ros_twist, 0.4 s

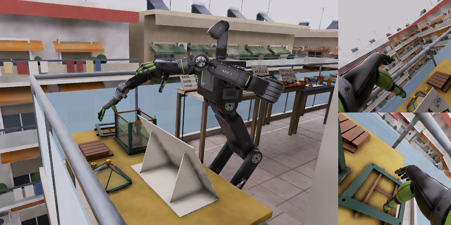R 667 -263 94, 0 0 -100, 99 12 0, 96, tips 15 -12 123, 21 105 124, 4 106 126, -13 99 123, -29 93 108. L 534 332 442, 54 -31 -78, -78 16 -60, 96, tips 15 12 123, 21 -106 124, 4 -106 125, -13 -107 122, -28 -104 102. Base. Camera 765 1294 609, -30 -91 -29, -95 31 3

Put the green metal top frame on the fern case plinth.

right_twist: {linear: {x: -0.007, y: -0.004, z: -0.048}, angular: {x: 0.01, y: 0.02, z: -0.02}}
right_gripper: {position: 0.089}
right_thumb: {thumb_x: 0.000, thumb_y: 0.023, thumb_z: 0.002}
right_index: {index_x: 0.000, index_y: -0.013, index_z: 0.002}
right_middle: {middle_x: 0.001, middle_y: -0.011, middle_z: 0.000}
right_ring: {ring_x: 0.000, ring_y: 0.001, ring_z: -0.003}
right_little: {little_x: 0.001, little_y: -0.005, little_z: 0.003}
left_twist: {linear: {x: 0.000, y: 0.000, z: 0.000}, angular: {x: 0.00, y: 0.00, z: 0.00}}
left_gripper: {position: 0.096}
left_thumb: {thumb_x: 0.000, thumb_y: 0.000, thumb_z: 0.000}
left_index: {index_x: 0.000, index_y: 0.000, index_z: 0.000}
left_middle: {middle_x: 0.000, middle_y: 0.000, middle_z: 0.000}
left_ring: {ring_x: 0.000, ring_y: 0.000, ring_z: 0.000}
left_little: {little_x: 0.000, little_y: 0.000, little_z: 0.000}
cmd_vel: {linear: {x: 0.000, y: 0.000}, angular: {z: 0.000}}
